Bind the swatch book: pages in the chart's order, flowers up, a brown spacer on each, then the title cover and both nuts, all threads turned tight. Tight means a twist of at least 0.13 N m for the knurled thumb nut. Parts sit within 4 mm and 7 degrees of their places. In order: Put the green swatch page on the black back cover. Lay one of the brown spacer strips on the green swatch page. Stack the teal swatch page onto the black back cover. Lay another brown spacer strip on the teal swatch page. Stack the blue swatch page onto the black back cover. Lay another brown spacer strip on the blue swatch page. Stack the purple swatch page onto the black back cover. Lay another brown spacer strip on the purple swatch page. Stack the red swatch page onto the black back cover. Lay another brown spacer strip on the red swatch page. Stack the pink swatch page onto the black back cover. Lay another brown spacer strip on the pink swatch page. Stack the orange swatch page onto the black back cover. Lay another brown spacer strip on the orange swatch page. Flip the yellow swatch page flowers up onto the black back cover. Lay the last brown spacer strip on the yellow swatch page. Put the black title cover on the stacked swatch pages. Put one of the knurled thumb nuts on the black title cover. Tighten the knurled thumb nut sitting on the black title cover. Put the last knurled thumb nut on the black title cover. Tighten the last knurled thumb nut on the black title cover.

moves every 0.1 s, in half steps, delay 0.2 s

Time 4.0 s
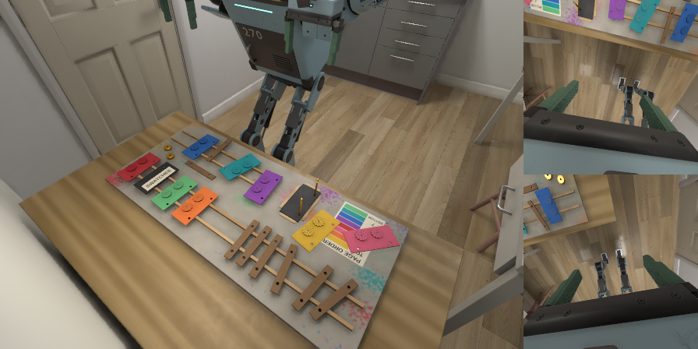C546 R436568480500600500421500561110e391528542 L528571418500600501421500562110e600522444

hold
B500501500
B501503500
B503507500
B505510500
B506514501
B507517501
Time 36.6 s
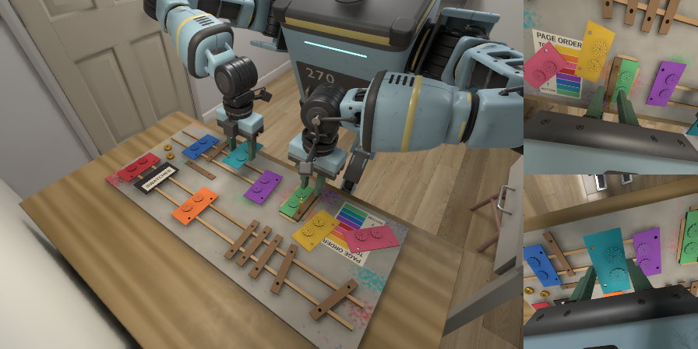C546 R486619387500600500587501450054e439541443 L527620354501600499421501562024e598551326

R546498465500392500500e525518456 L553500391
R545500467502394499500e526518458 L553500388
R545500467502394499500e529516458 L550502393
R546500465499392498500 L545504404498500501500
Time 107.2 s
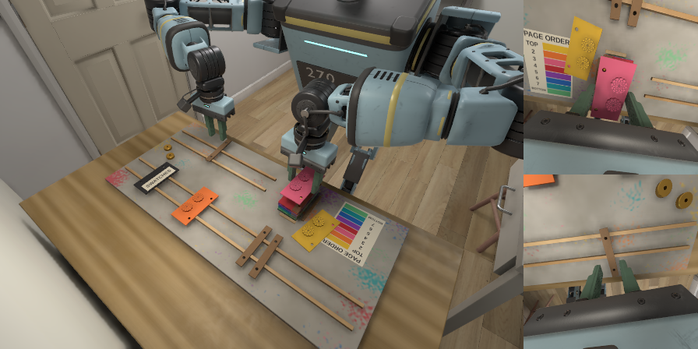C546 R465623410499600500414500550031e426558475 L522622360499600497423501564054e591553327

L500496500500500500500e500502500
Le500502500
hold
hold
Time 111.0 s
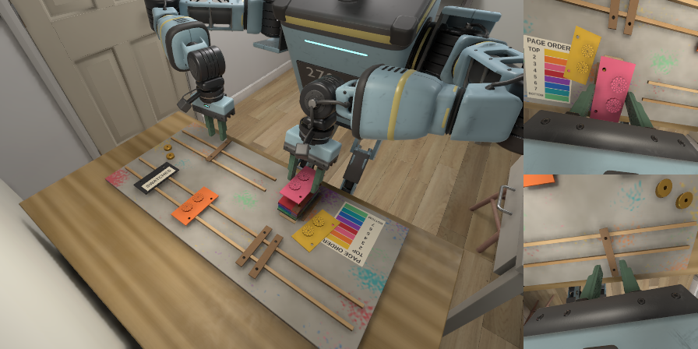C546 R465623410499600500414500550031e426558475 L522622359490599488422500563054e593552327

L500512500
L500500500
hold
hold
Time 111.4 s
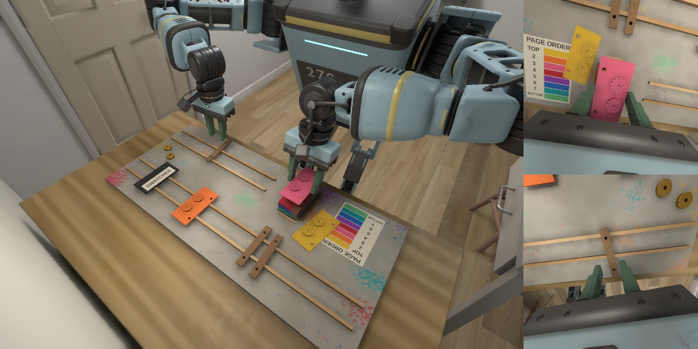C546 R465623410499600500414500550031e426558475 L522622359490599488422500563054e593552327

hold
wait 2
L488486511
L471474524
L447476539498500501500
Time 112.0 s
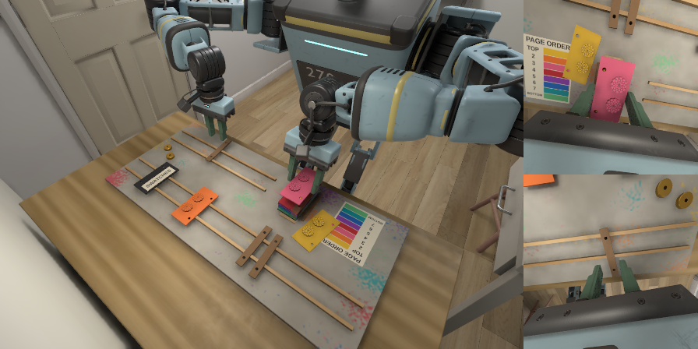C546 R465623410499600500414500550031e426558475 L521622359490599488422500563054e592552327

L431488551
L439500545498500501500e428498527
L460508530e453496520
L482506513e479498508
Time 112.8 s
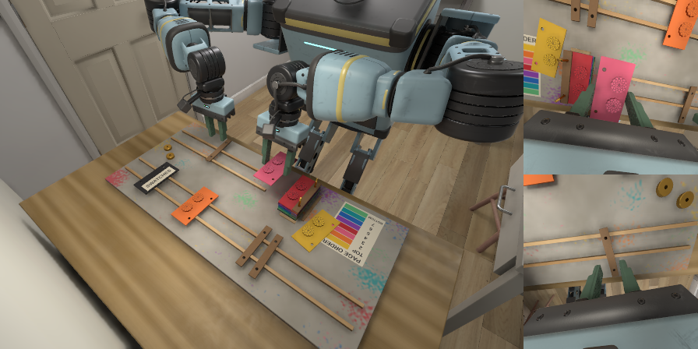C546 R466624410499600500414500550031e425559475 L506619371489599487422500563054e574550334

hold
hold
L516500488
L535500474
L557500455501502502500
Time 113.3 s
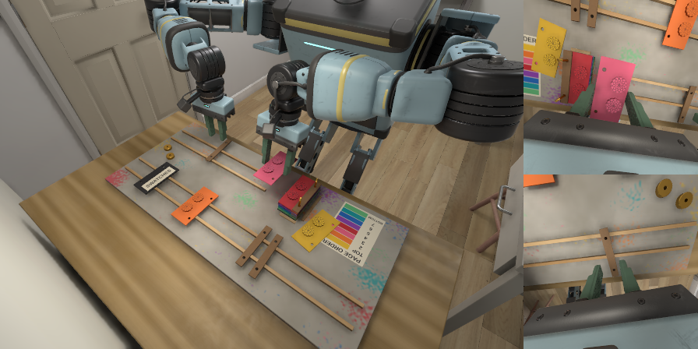C546 R465623410499600500414500550031e425559475 L507619370489599487422500563054e576550333

L571502445
L559508456e572502479
L535514476
L513510490
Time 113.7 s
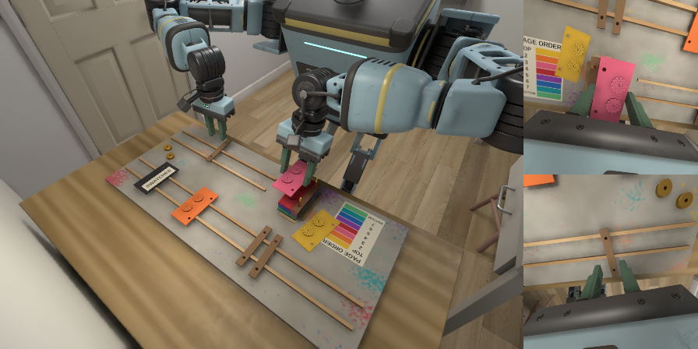C546 R466623410499600500414500550031e425558475 L520620360488599488423499564054e592551327

hold
hold
hold
hold
hold
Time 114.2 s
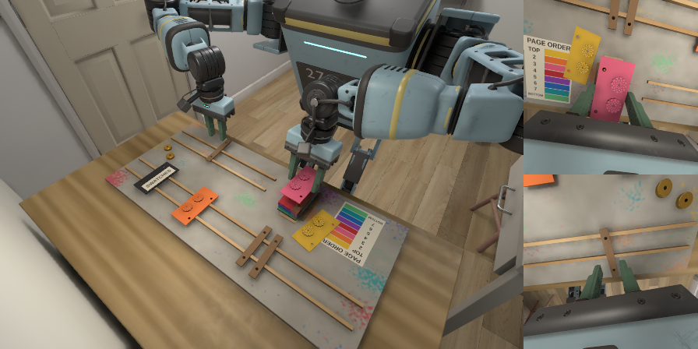C546 R465623410499600500414500550031e425558475 L522621359488599487423499564054e594552327

hold
L500502500
L500506500
L500510500
L500510500
L500510500498500501500
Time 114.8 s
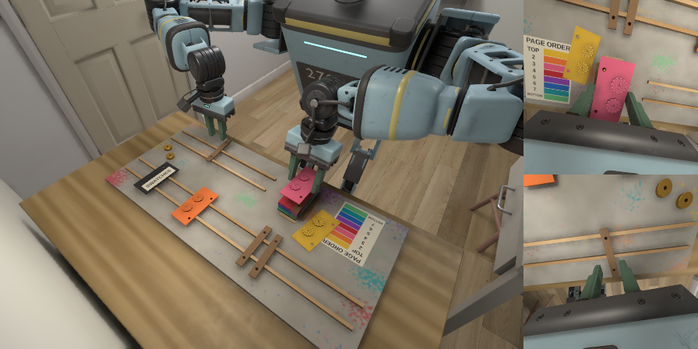C546 R465623410499600500414500550031e425558475 L522622359489599487423499564054e594552327

L500514500
L500500500500500500500
hold
hold
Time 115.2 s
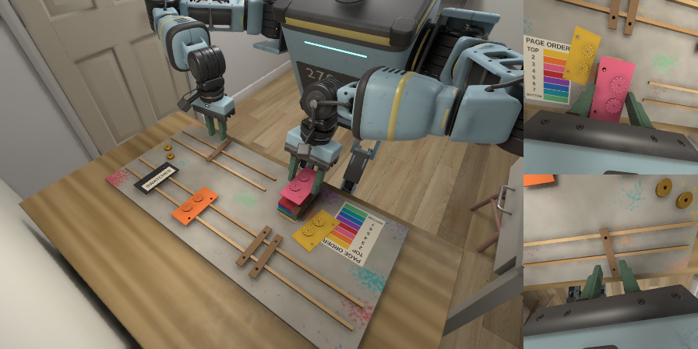C546 R465623410499600500414500550031e425558475 L522622359489598487423500564054e593552327

hold
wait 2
L500496500
L500494500
L498492501500498503500
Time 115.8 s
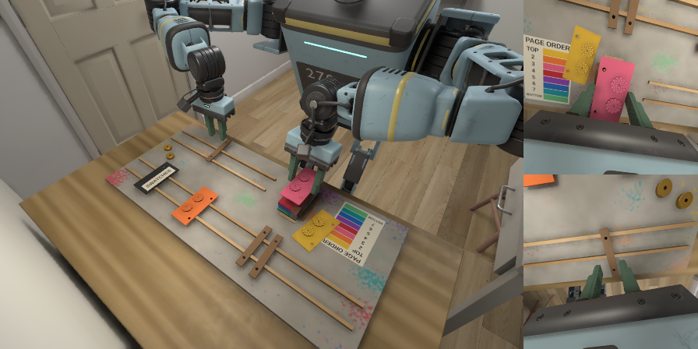C546 R465623410499600500414500550031e425558475 L522622359489599487423499564054e594552327

L497492502498498504500
L498494501497498502500
hold
hold
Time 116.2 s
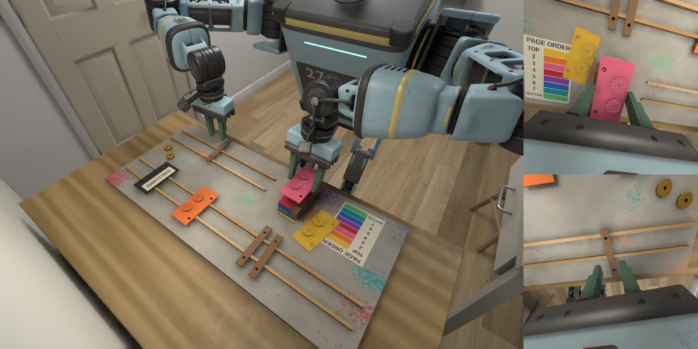C546 R465623410499600500414500550031e425558475 L521620359487598486422499563054e594552327

hold
L501504502
L501508502499500498500
L501510502
L500510500
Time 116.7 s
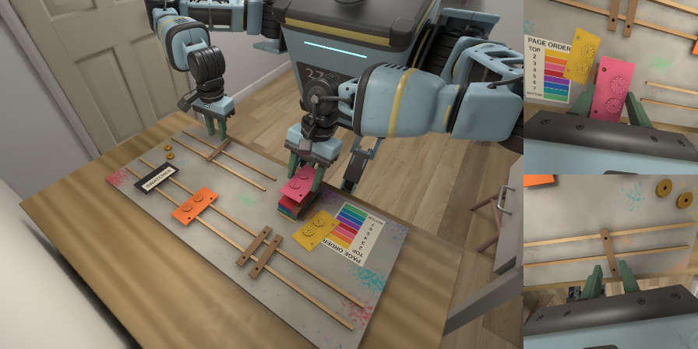C546 R465623410499600500414500550031e425558475 L522621360487598485422499562054e593552327

L500510500
L500508500
L500508500
L500508500
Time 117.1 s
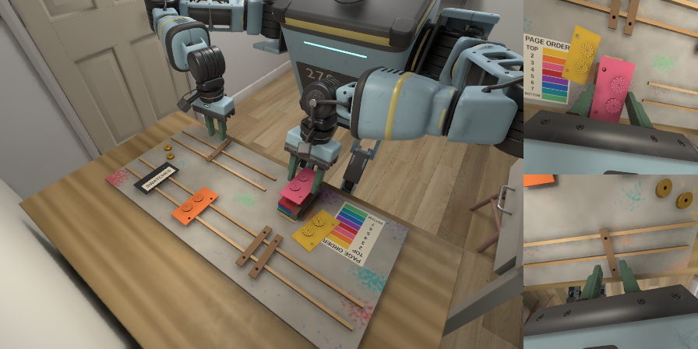C546 R465623410499600500414500550031e425558475 L522623360488598485422500562054e593553327

L500510500
L500510500
hold
hold
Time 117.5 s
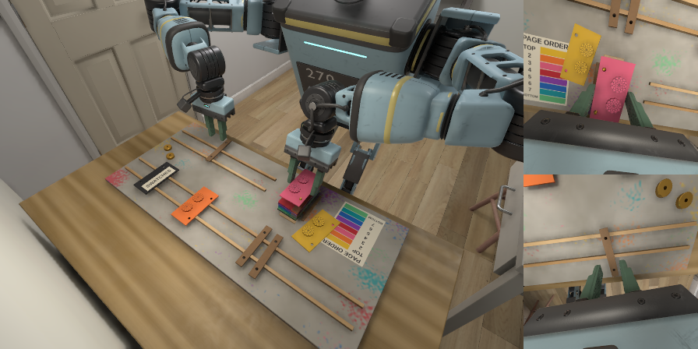C546 R465623410499600500414500550031e425558475 L522625360488598485422500562054e593554327

hold
R495510494 L500512500
R492524489 L500522500
R493542490500498500500 L500520500
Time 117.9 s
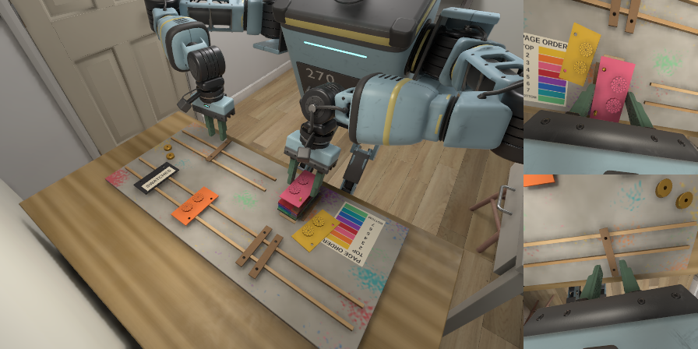C546 R465624409499600500414500550031e425559475 L522626360488598485422500562054e592555327

R496552495 L500510500
R500544500
R500530500
R500516500
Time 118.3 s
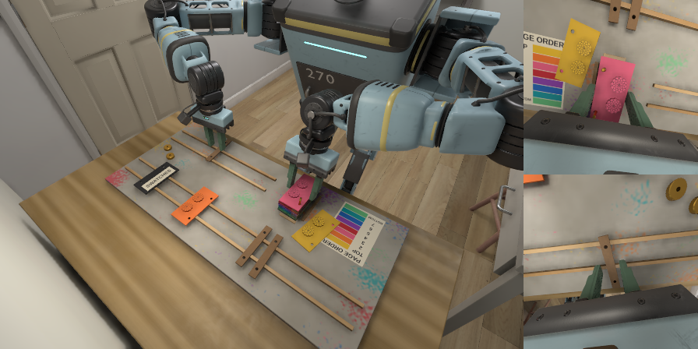C546 R464633408499600500413500550031e425563473 L522629360487598485422500562054e592557327

R500508500
hold
R500502500500500500480 L500500500502500499511
hold
hold
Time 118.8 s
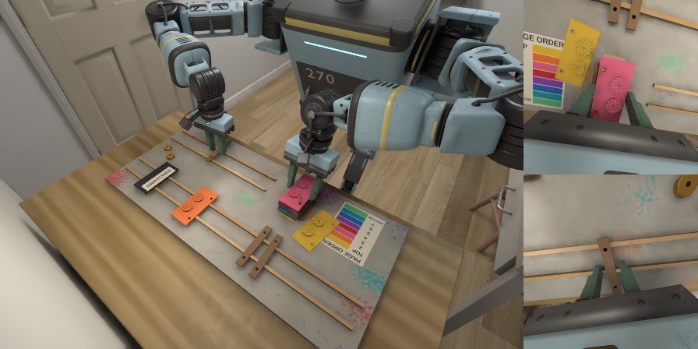C546 R464635408499600500413500550031e425565473 L522629360488598485422500562054e592557327

hold
hold
hold
R503486498 L500486500
R510464490 L500468497
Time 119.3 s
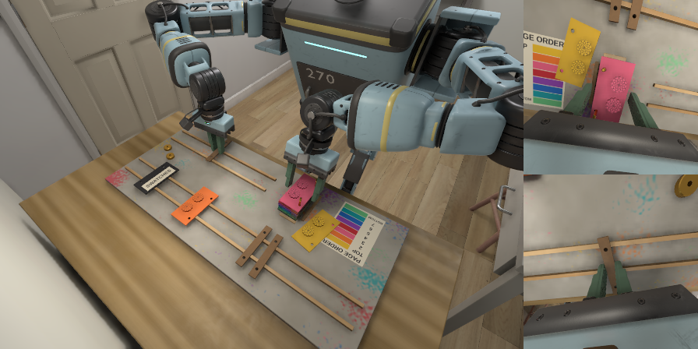C546 R464635408500600500413500550016e425565473 L522629360488598486422500562065e592557327

R533432470500502500500e508462461 L504446492e514464499
R557412450500504500500e516450431 L512436479502500499500e526456501
R580418430500504500500e529454401 L525450454503500498500e549474496
R595442419502504499500e543466383 L539474428505500494500
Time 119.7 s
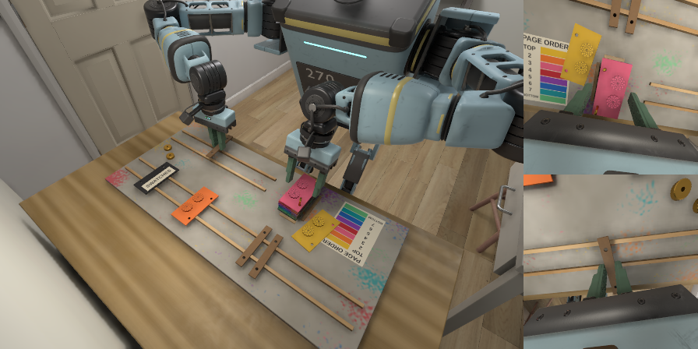C546 R467628405500600500414500550016e426561469 L522622359488598486422500562065e594553327

R601470415500506500500e553476381 L549490409507500492500
R601490415500506500500e564490382 L555498397510500493500
R601498415499506498500e570496393 L557500393510500493500
R599500416497506500500 L558502394508500491500
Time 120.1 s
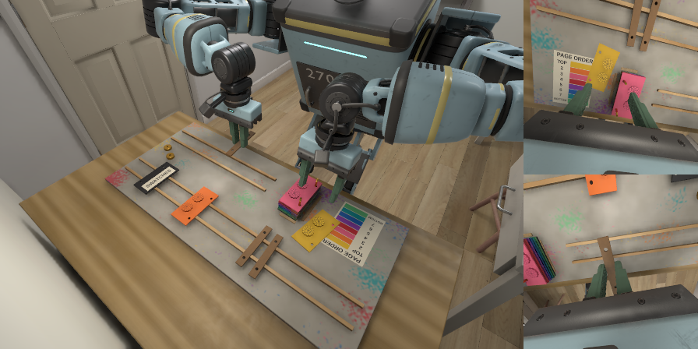C546 R487615389499600501416499554016e435553445 L529615345492599489422500562065e607550326

R598502414498506501500 L555504399507500492500
R598504417500504500500 L549508411507500492500
R590504423497504500500 L535512434504500495500
R575508434497504500500 L520520460503500498500
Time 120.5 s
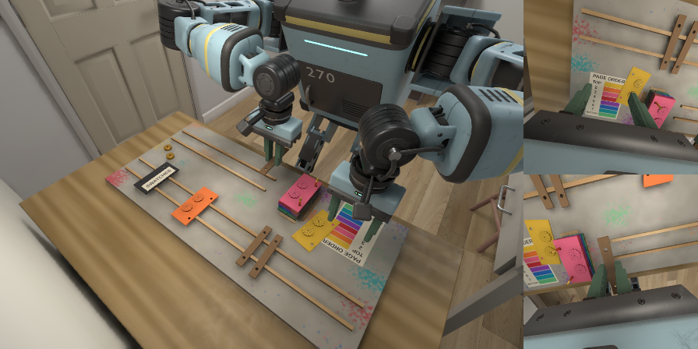C546 R511615368499600501418499558016e458553418 L543616319498600497422501562065e622554326

R549520456 L508516481
R525528476
R508520491
hold
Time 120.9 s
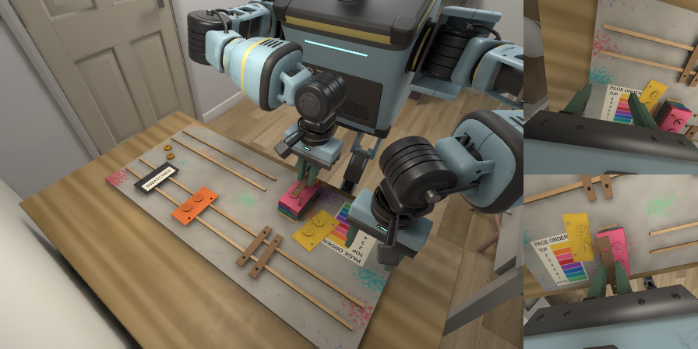C546 R526617356499600500420499559016e471556409 L547619311500600499422500562065e623556326

R497500500500502500500
hold
R500502500500500500500
R500506500
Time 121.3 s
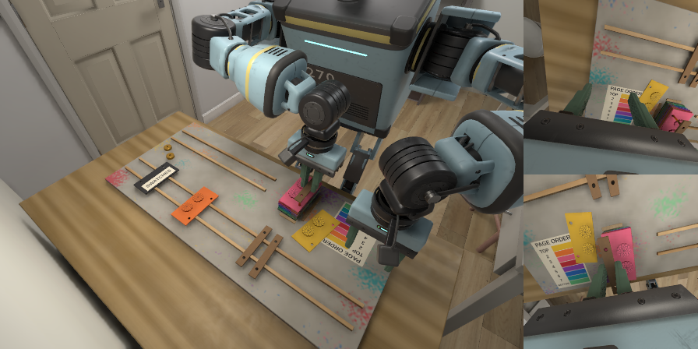C546 R526619356499600500420499560016e471557409 L547619312500600499422501562065e623556326

R500508500
R500508500
R500510500
R500510500
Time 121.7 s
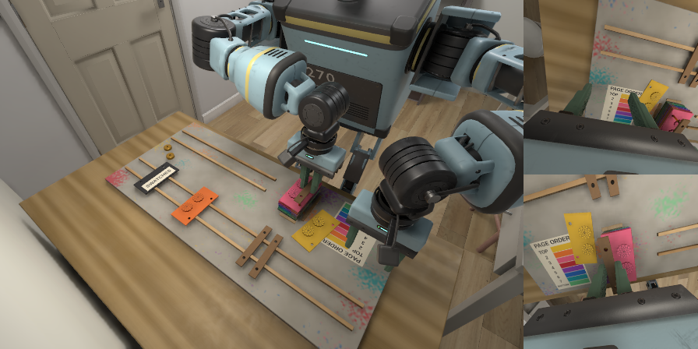C546 R526620356499600500420499560016e471558409 L547619312500600499422501562065e623556326

R500510500
R500510500
R500510500
R500508500
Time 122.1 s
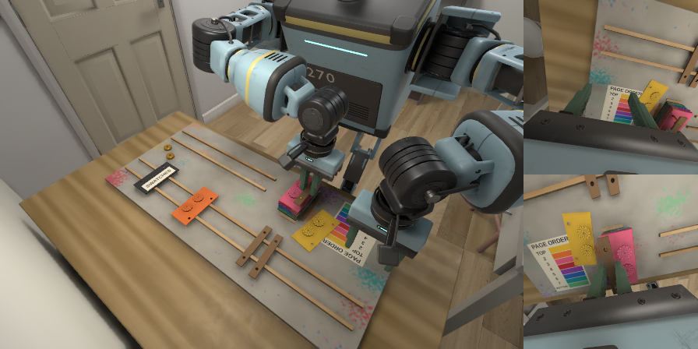C546 R526622356499600500420499560016e471559409 L547619312500600499422501562065e623556326

R500508500
R498508501500500500500
hold
hold
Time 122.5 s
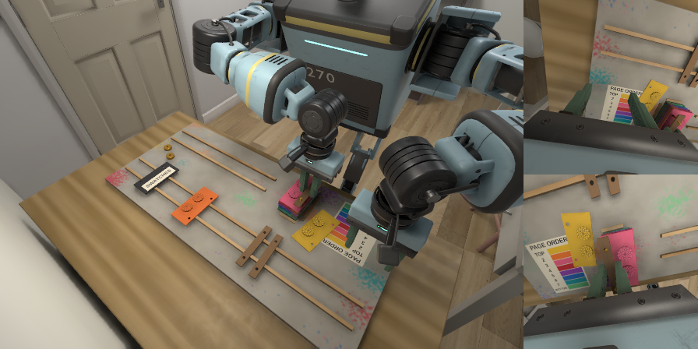C546 R526623356499600499420499560016e471559409 L547619312500600499422501562065e623556326

R499504498494500489500e477500512
R499502498490500483500
R498502501506500505500
R500502503523500530500
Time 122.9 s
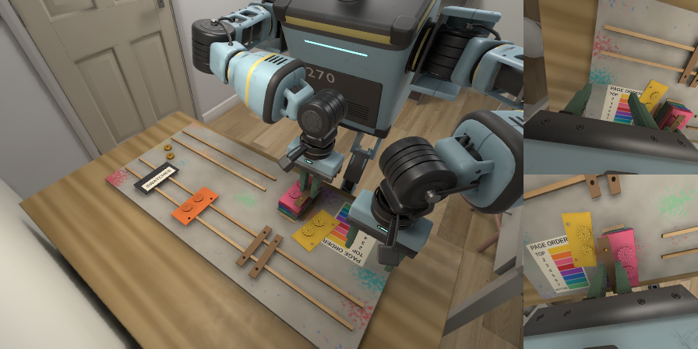C546 R526624355503600496420505560016e467559411 L547619312500600499422501562065e623556326

R506500501513500518500
R502500499494500492500
R494502499489500486500
hold
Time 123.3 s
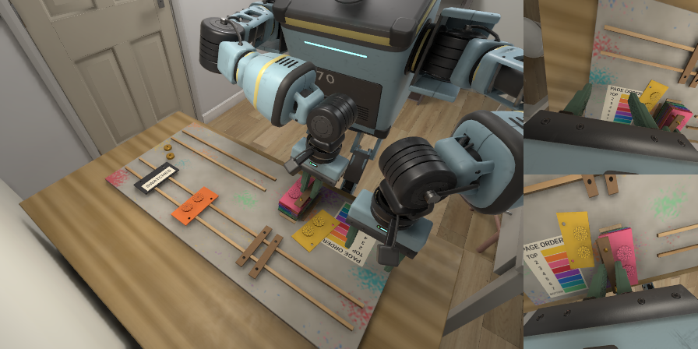C546 R527624355494600503420493560016e473558408 L547619311500600499422500562065e623556326

hold
hold
hold
hold
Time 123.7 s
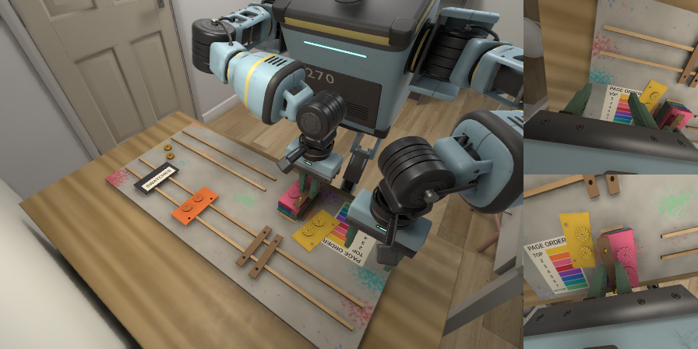C546 R526624355499600500420499560016e471559409 L547619312500600499422501562065e623556326

hold
R500508500
R501514502
R501512502
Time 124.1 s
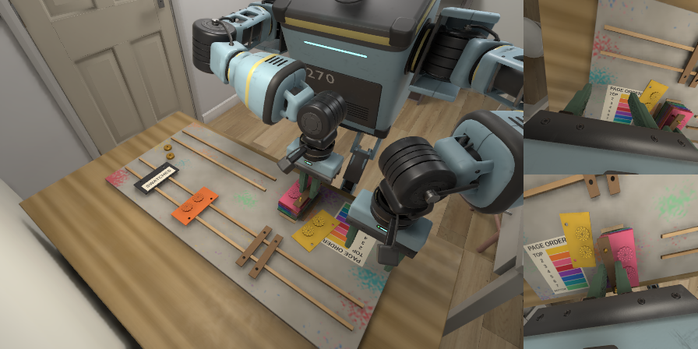C546 R526624356499600500420500560016e471559409 L547619312500600499422501562065e623556326

R500506500500500500510
R500502500500500500508
hold
hold
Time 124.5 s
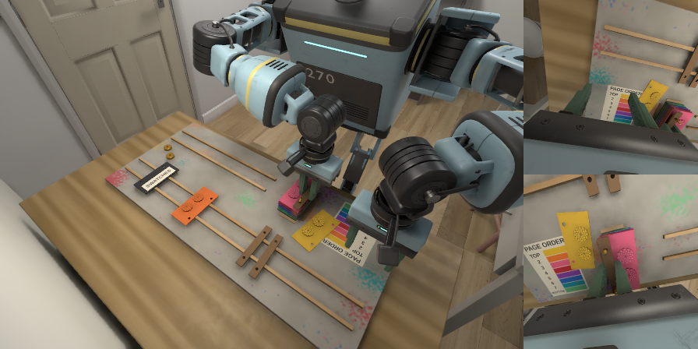C546 R526626356499600500420499560020e471560409 L547619312500600499422501562065e623556326

hold
hold
R500486500
R499470498
R487456500
